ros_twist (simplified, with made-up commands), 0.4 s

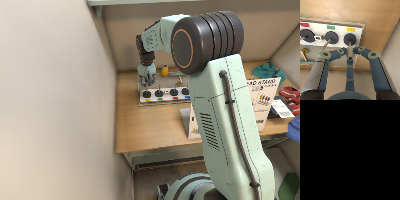R 567 153 140, 2 1 -100, 44 90 2, 17, tips 0 -17 147, 15 8 147, -14 8 147. Base. Camera 41 201 707, 58 -7 -81, -12 -99 0

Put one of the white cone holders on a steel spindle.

twist: {linear: {x: 0.000, y: 0.000, z: -0.099}, angular: {x: 0.00, y: 0.00, z: 0.00}}
gripper: {position: 0.002}
thumb: {thumb_x: 0.000, thumb_y: 0.000, thumb_z: 0.000}
index: {index_x: 0.000, index_y: 0.000, index_z: 0.000}
middle: {middle_x: 0.000, middle_y: 0.000, middle_z: 0.000}
cmd_vel: {linear: {x: 0.000, y: 0.000}, angular: {z: 0.000}}
